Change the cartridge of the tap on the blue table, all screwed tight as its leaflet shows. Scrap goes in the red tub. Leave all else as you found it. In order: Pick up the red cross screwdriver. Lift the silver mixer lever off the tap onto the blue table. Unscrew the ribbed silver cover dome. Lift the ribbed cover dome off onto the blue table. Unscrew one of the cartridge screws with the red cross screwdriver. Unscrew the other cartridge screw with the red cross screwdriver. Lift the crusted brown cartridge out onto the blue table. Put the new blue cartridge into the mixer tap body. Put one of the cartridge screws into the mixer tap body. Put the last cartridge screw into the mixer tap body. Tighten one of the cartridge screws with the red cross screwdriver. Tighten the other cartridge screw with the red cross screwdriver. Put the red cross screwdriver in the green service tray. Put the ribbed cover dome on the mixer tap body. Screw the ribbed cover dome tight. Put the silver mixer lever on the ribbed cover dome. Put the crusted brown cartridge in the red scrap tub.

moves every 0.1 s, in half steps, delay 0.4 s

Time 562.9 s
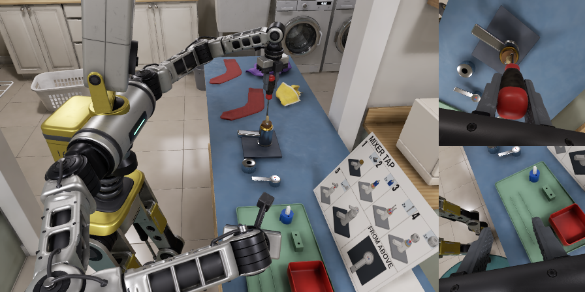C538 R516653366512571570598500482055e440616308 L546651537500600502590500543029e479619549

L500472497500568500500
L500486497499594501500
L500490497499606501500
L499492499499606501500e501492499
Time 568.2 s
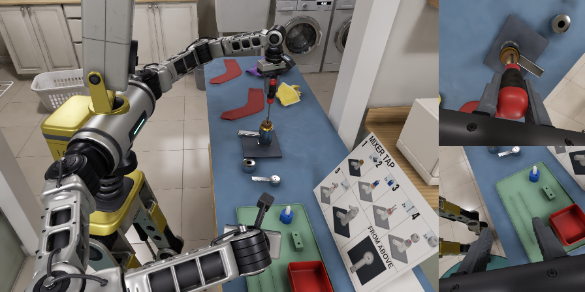C538 R516653366512571570598500482055e440616308 L547652530501600500411501454029e480619549

L501506499497382500500
L501506499497382500500
L501506499497382500500e500496500
L501506499497382500500
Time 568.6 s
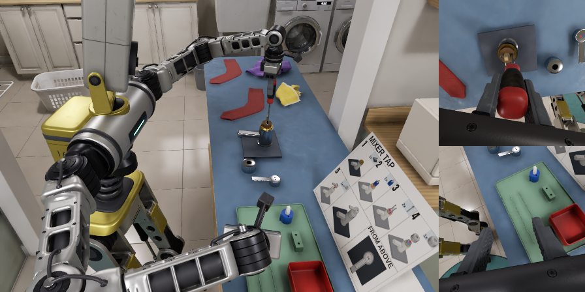C538 R516653366512571570598500482055e440617308 L546652530501600501467501406029e480618549

L503506500499382499500
L501506499500382500500
L503506500500380500500
L501506501499380499500
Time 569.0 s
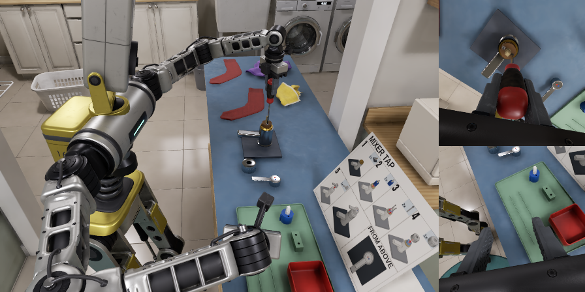C538 R516653366512571570598500482055e440617308 L546651530501600501549501413029e480618549

L501506501499382499500e499498501
L500506500500382500500
L501506499500390500500
L500506500500428500500
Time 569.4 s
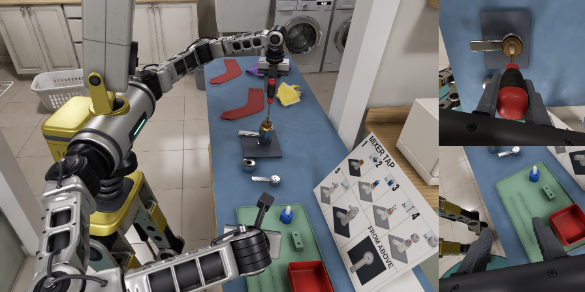C538 R516653366512571570598500482055e440617308 L546651530500600502600501491029e481618548

L501506501
hold
hold
L500500500
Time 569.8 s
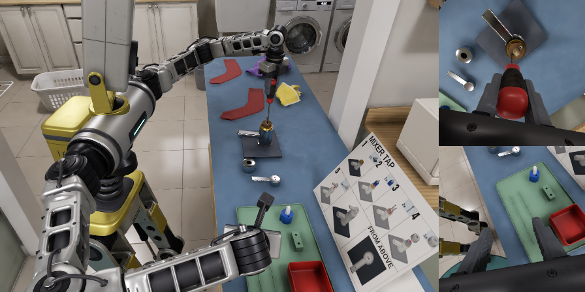C538 R517653366512571570598500482055e440616308 L546651530499600501579500561029e481618548

L500496500500508500500
L500494500500548500500
L500494500500594500500
L500498500500616500500e500494500
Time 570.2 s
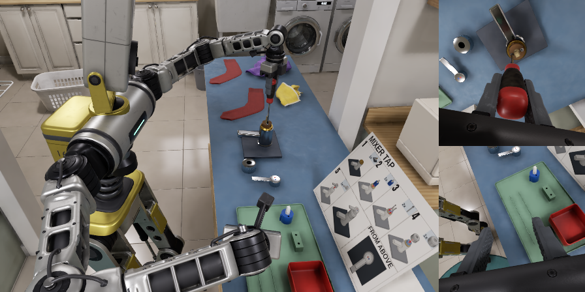C538 R516653366512571570598500482055e440616308 L546651530499600501565500576029e481618548

L500500500500620500500
L500500500500620500500
L500500500500622500500
L500500500500622500500
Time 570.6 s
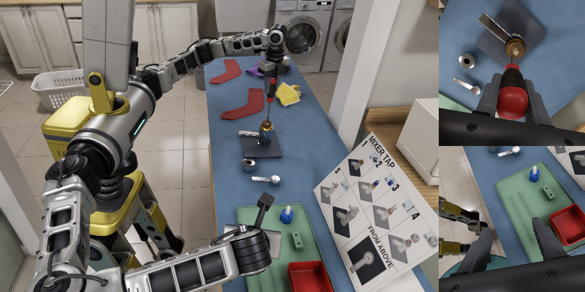C538 R517653366512571570598500482055e440616308 L546651530499600501592500540029e481618548

L500500500500622500500e494496503
L500500500500622500500
L500498500501620499500
L500500500501620499500
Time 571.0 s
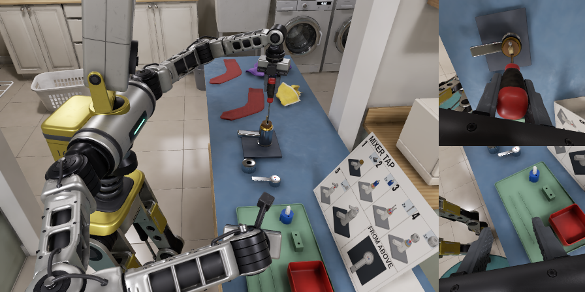C538 R517653366512571570598500482055e440616308 L547651530500600501589500454029e481618548

L501500499500622500500
L500500500500622500500
L500500500500622500500e496494501
L500500500500622500500
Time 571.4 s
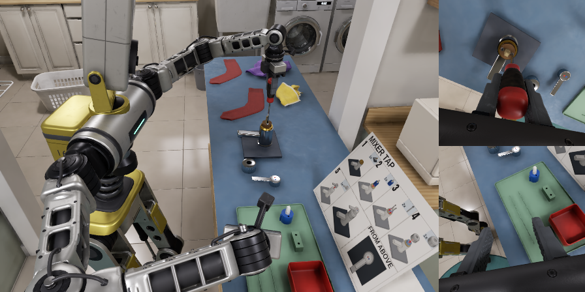C538 R517653366512571570598500482055e440616308 L546651530501600501521501402029e480618549

L500498500500620500500
L500500500500620500500
L500500500501622499500
L500498500501622499500
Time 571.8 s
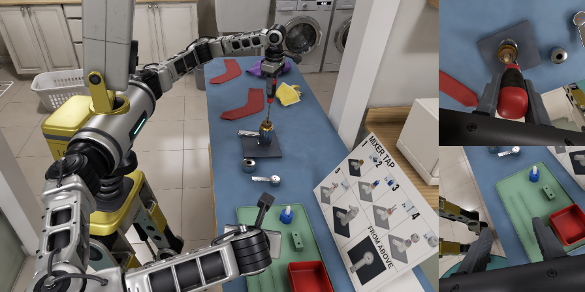C538 R517653366512571570598500482055e440616308 L547651530501600500437500422029e480618549

L499500499500622500500e497496500
L500500500500622500500
L500500500500614500500
L500504500500572500500
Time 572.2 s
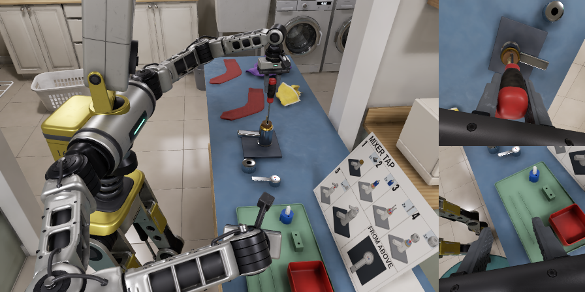C538 R517653366512571570598500482055e440616308 L547651530501600499400500500029e480618549

L500510500500518500500
L500508500500454500500
L500506500499406501500
L500506500499382501500
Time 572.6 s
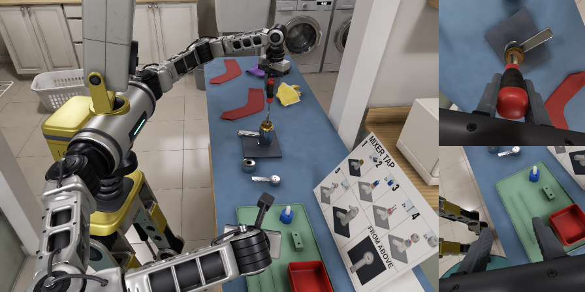C538 R517653366512571570598500482055e440616308 L546651530499600499432500574029e480618548

L500506500499378501500e494496503
L500506500499378501500
L500506500499376501500
L500506500499376501500
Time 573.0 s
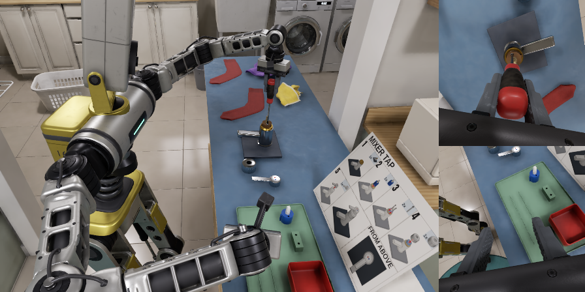C538 R517653366512571570598500482055e440616308 L547651530500600499409501541029e480618549

L500506500499376501500
L500506500499376501500
L500506500499376501500e499498501
L500506500499376501500
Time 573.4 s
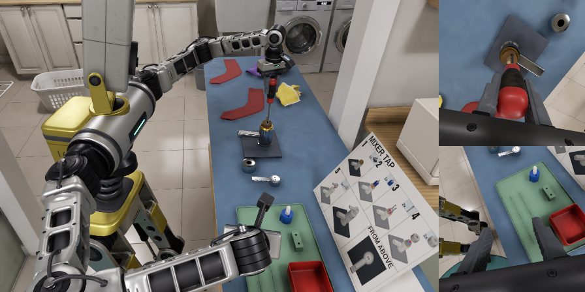C538 R516653366512571570598500482055e440617308 L547651530501600500410501455029e480618549

L500506500499376501500
L500506500499376501500
L500506500500378500500
L500506500500378500500e501494499
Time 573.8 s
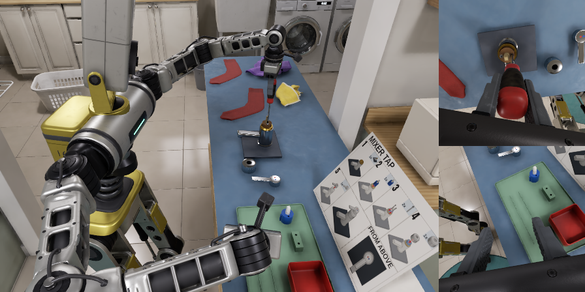C538 R517653366512571570598500482055e440616308 L547651530501600500468501405029e480618549

L500506500499376501500
L500506500499376501500
L500506500500376500500
L500506500500376500500
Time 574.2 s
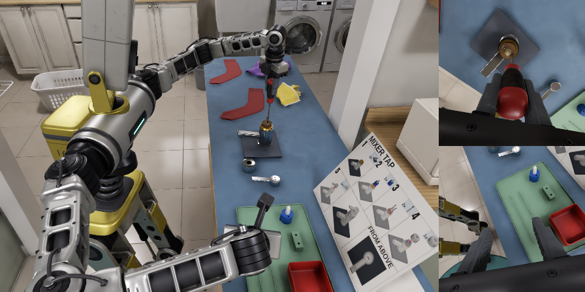C538 R516653366512571570598500482055e440616308 L546651530501600502562501421029e480619549

L500506500500376500500
L500506500499376501500e500498500
L500506500499384501500
L500506500500426500500
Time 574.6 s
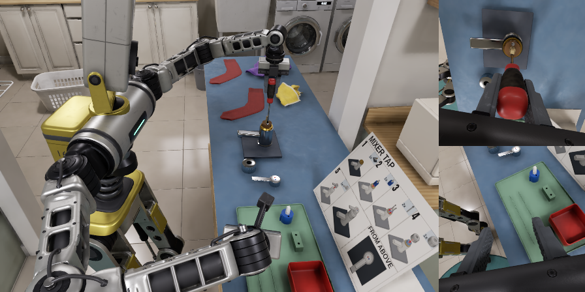C538 R516653366512571570598500482055e440616308 L546651530500600501600500499029e481618548

L500506500500470500500
hold
hold
L500500500
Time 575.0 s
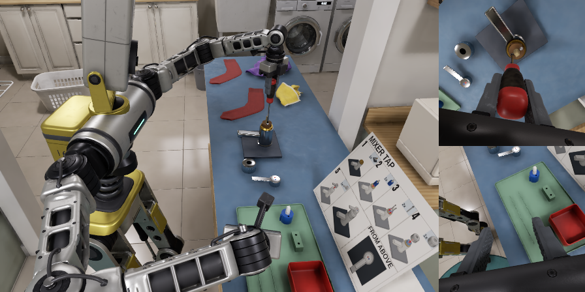C538 R517653366512571570598500482055e440616308 L546651530499600501568500573029e481618548

L500496500500508500500
L500494500500548500500
L500494500500594500500
L500498500500616500500
L501500501500620500500e500494500
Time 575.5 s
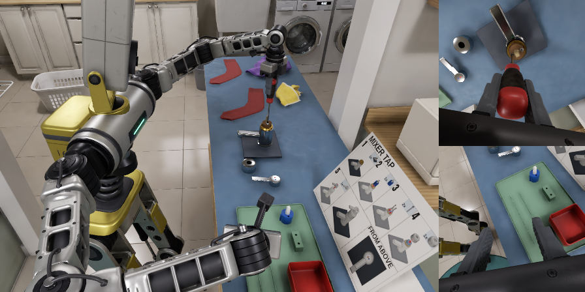C538 R516653366512571570598500482055e440616308 L546651530499600501564500577029e481618548

L500500500500622500500
L500500500500622500500
L500500500500622500500
L500500500500620500500
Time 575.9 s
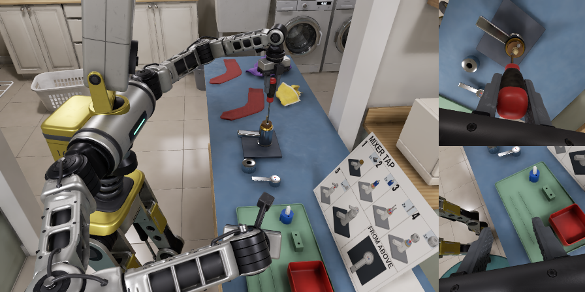C538 R517653366512571570598500482055e440616308 L546650530499600501595500530029e481618548

L500500500500620500500e494496503
L500500500500622500500
L500498500500622500500
L500500500500622500500
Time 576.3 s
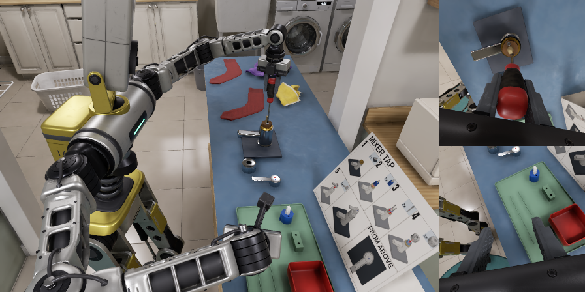C538 R517653366512571570598500482055e440616308 L547651530500600501583500445029e481618548

L501500499500622500500
L500500500501620499500
L500498500500620497500e494494503
L500498500500622500500
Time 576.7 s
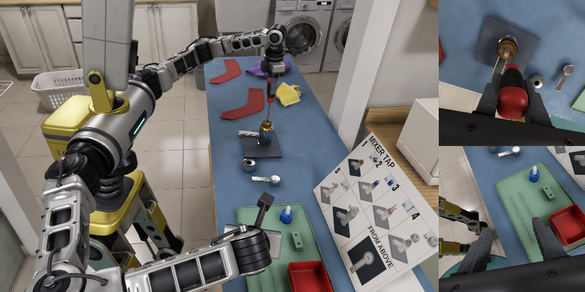C538 R517653366512571570598500482055e440616308 L547651530501600500510500400029e480618549

L500498500500622500500
L499500499500622500500
L500502500500622500500
L500500500501622499500
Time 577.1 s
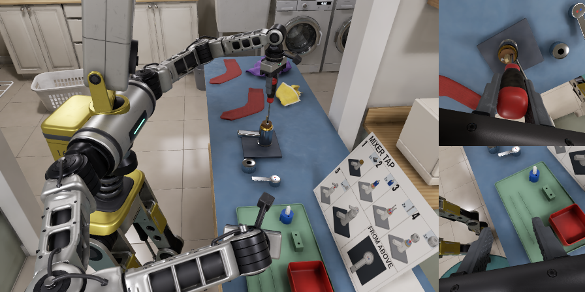C538 R517653366512571570598500482055e440616308 L547651530501600500429501429029e480618549

L500500500501620499500e501494499
L500500500500612500500
L500504500500572500500
L500508500500520500500
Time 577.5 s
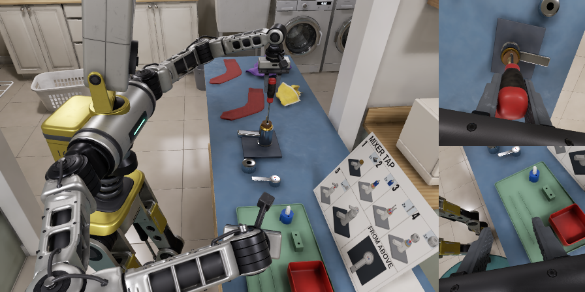C538 R517653366512571570598500482055e440616308 L547651530500600499401500511029e480618549

L500508500500456500500
L500508500499406501500
L500506500499382501500
L500506500499376501500e493498504
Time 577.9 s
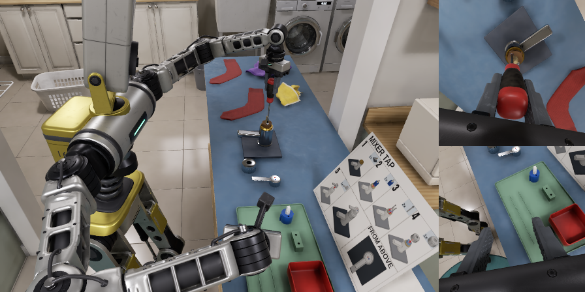C538 R517653366512571570598500482055e440617308 L547651530499600499434500575029e481618548

L500506500499376501500
L500506500499376501500
L500506500499378501500
L500506500499378501500
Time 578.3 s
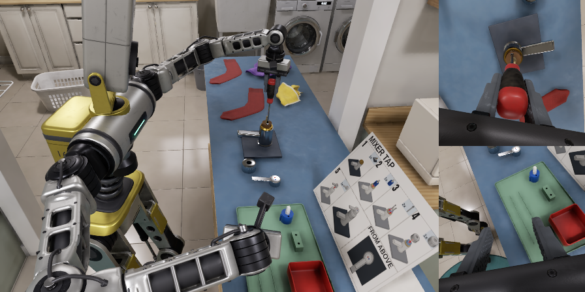C538 R517653366512571570598500482055e440617308 L547651530500600499405500531029e480618549

L500506500499376501500
L500506500499376501500e496498501
L500506500499376501500
L500506500497376500500
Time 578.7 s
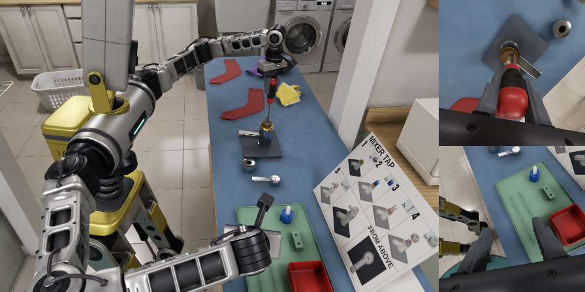C538 R517653366512571570598500482055e440616308 L547651530501600500416501446029e480618549

L500506500500376500500
L501506499500378500500
L501506499500378500500e500498500
L500506500497376500500
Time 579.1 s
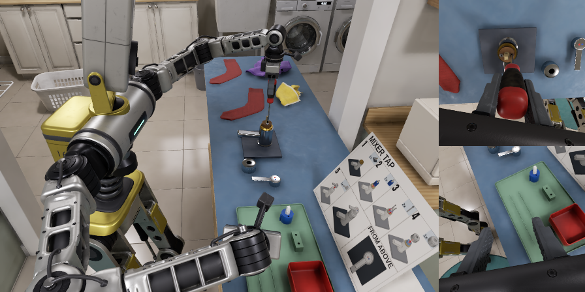C538 R516653366512571570598500482055e440617308 L547651530501600501489501401029e480618549

L500506500499376499500
L500506500499376499500
L501506499499376501500
L501506501499376501500e497496500
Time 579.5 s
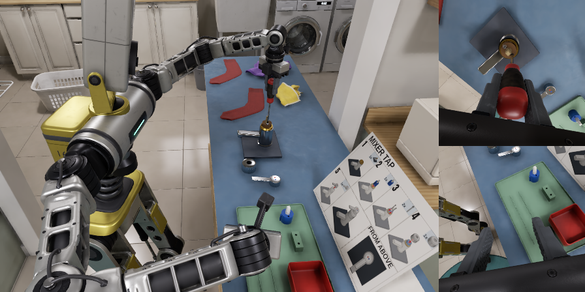C538 R517653366512571570598500482055e440616308 L547651530500600502570501429029e480618549

L500506500500376500500
L500506500500384500500
L500506500500426500500
hold
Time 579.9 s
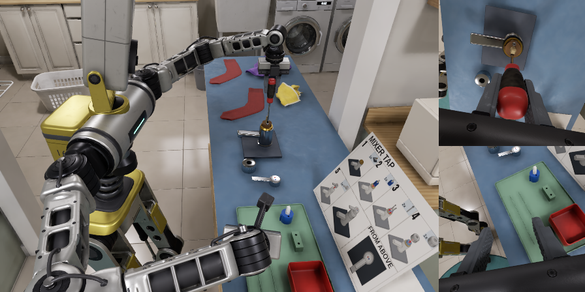C538 R516653366512571570598500482055e440616308 L546651530500600501599500510029e481619548

hold
hold
L501500501499498501500
L501496501499506501500
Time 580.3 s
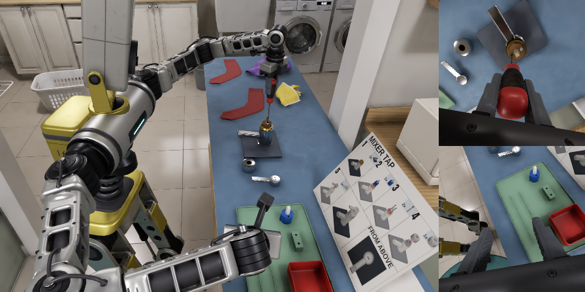C538 R516653366512571570598500482055e440616308 L546651530499600501566500575029e481618548

L500494500500548500500
L499496499501594499500
L500498500500616500500
L501500501500620500500e500496500
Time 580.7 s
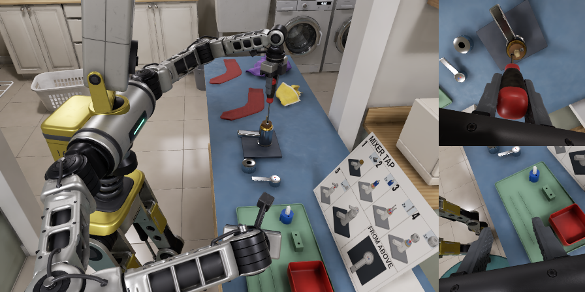C538 R517653366512571570598500482055e440616308 L547651530499600500565501576029e481618548

L500500500500622500500
L499500499500622500500
L500500500500622500500
L500500500500620500500e494496503
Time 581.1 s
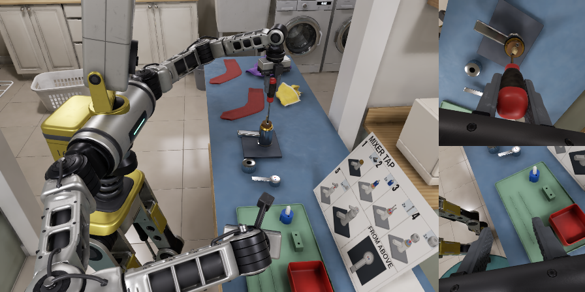C538 R517653366512571570598500482055e440616308 L547650530499600501598501520029e481618548

L500500500500620500500
L500498500500622500500
L500498500500622500500
L500500500500622500500
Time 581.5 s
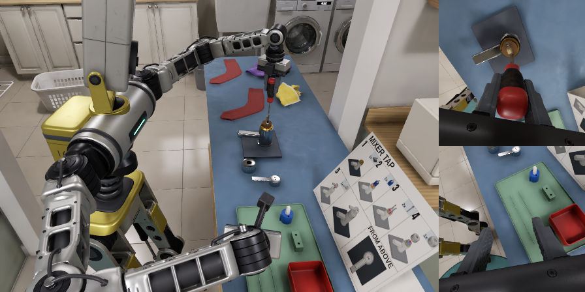C538 R517653366512571570598500482055e440616308 L547651530500600501577500436029e481618548

L500500500501622499500
L500500500501620499500e494496503
L501500499500620500500
L500498500500622500500
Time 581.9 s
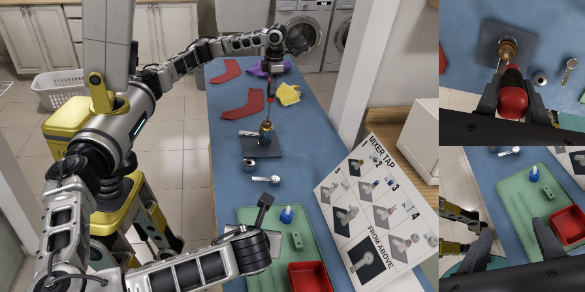C538 R517653366512571570598500482055e440616308 L547650530501600500499500400029e480618549

L500500500500622500500
L500500500500622500500
L500500500500622500500e501496499
L500500500501622499500
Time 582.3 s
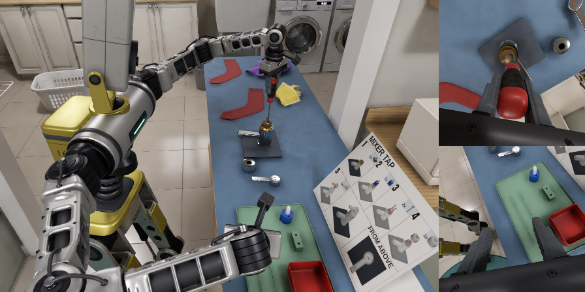C538 R517653366512571570598500482055e440616308 L547650530501600500429501429029e480618549

L500498500501620499500
L499500499500612500500
L500506500500572500500
L500510500500520500500
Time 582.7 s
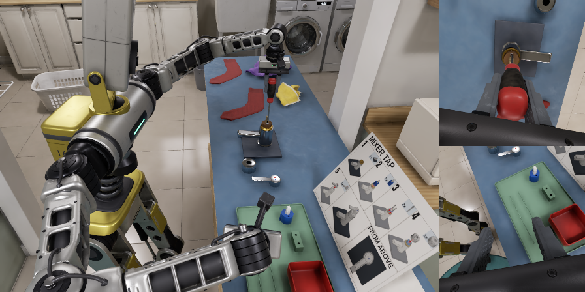C538 R517653366512571570598500482055e440616308 L547651530500600499402500522029e480618549

L500508500499456501500
L500508500499406501500e494498503
L500506500499382501500e493496504
L500506500499378501500
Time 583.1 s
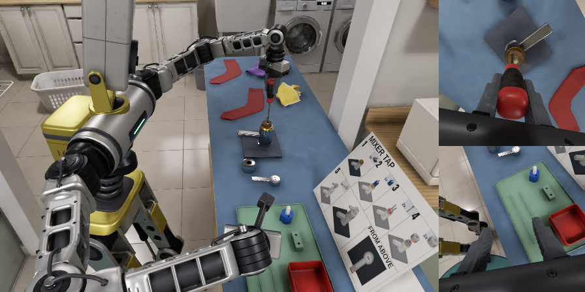C538 R517653366512571570598500482055e440616308 L547651530499600499435500576029e481618548

L500506500499376501500
L500506500499376501500
L500506500499376501500
L501506499499376501500
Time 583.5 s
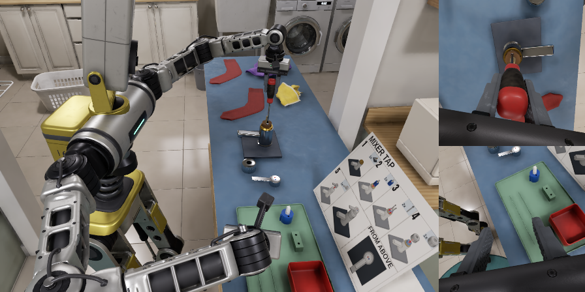C538 R517653366512571570598500482055e440616308 L547651530500600499402501520029e480618549

L501506499499378501500e496498501
L500506500497378500500
L500506500499376499500
L501506499499376501500
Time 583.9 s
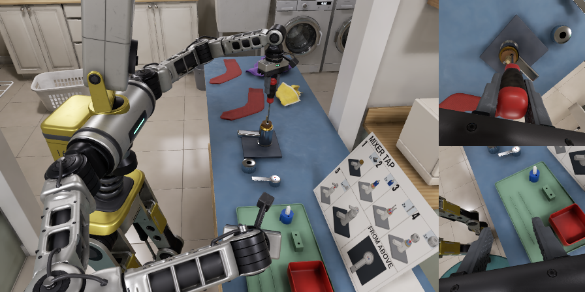C538 R516653366512571570598500482055e440616308 L547651530501600500423501437029e480618549

L501506499499376501500
L500506500499376499500e499498501
L500506500499376499500
L500506500497376500500
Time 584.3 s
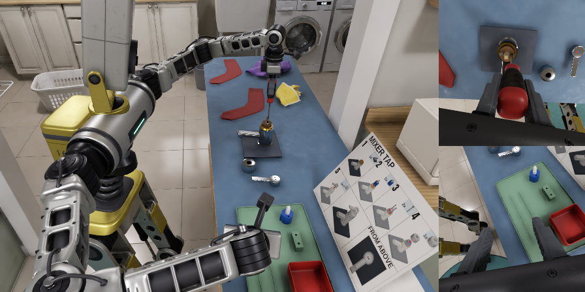C538 R516653366512571570598500482055e440616308 L546651530502600501489501401029e480618549

L501506499499378501500
L501506499499378501500e503496497
L500506500500376500500
L500506500499376499500
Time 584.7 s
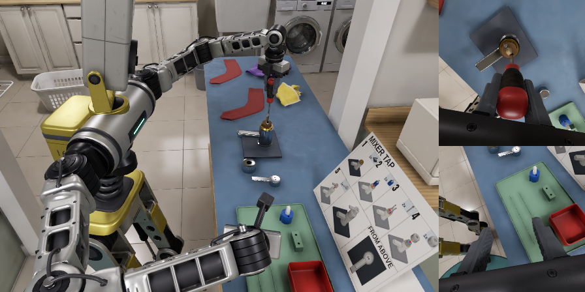C538 R516653366512571570598500482055e440616308 L546651530501600502578500437029e480618549

L500506500500376500500
L501506501499384501500
L500506500499426501500
L500506500500470500500
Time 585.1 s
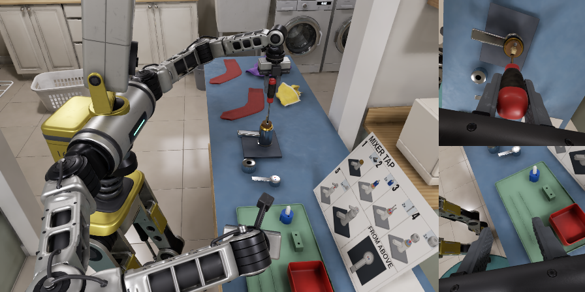C538 R516653366512571570598500482055e440617308 L546651530500600502598500521029e481618548

hold
hold
L500500500
L500496500500508500500
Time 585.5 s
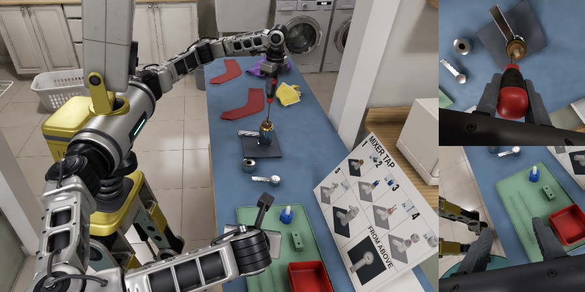C538 R517653366512571570598500482055e440616308 L547651530499600501566500575029e481618548

L500494500500548500500e500492500
L500496500500594500500
L499498501500616500500
L500500503500620500500
L500500500500622500500
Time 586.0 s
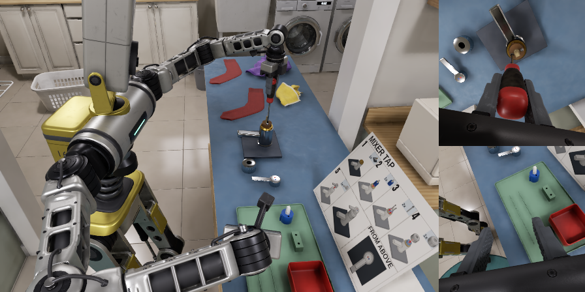C538 R517653366512571570598500482055e440617308 L547651530499600501565500576029e481619548

L500500500500622500500e494494503
L500500500500620500500
L500498500500620500500
L501500499500622500500
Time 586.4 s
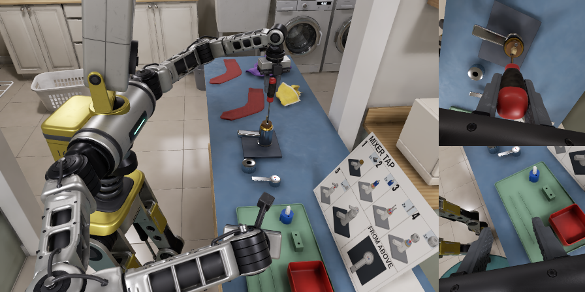C538 R517653366512571570598500482055e440616308 L547650530500600501600500509029e481618548

L501500499500622500500
L500500500500622500500
L500498500500622500500e496496501
L500500500500622500500
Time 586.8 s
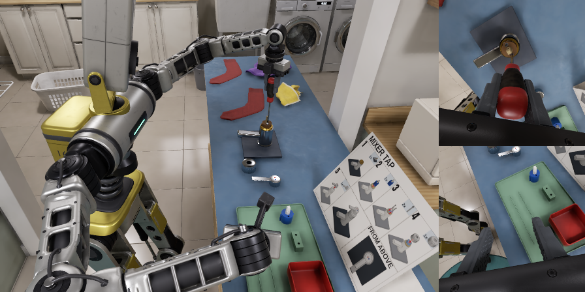C538 R517653366512571570598500482055e440616308 L546650530501600501570500428029e480618549

L500498500501620499500
L499500499501620499500
L500500500500622500500
L500500500500622500500e501496499
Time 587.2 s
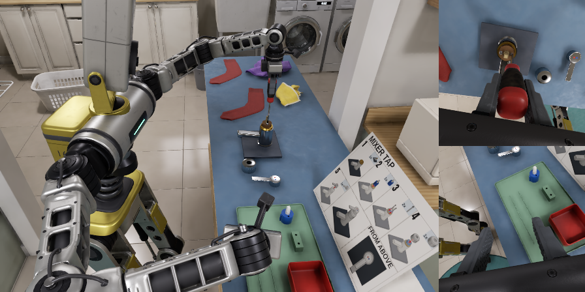C538 R517653366512571570598500482055e440616308 L547650530501600500488500401029e480618549

L500500500500622500500
L500498500500622500500
L500498500500622500500
L500500500500620500500
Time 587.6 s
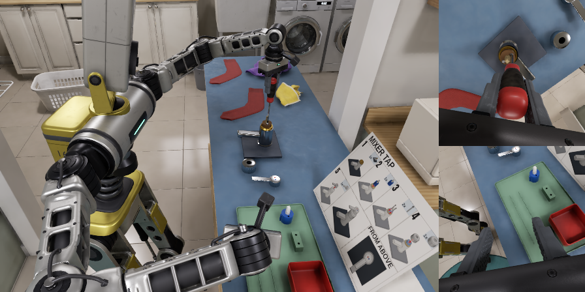C538 R517653366512571570598500482055e440616308 L547650530501600499415500447029e480618549

L500502500500612500500e497496500
L500506500499572499500
L499508499500520500500
L499508499500456500500
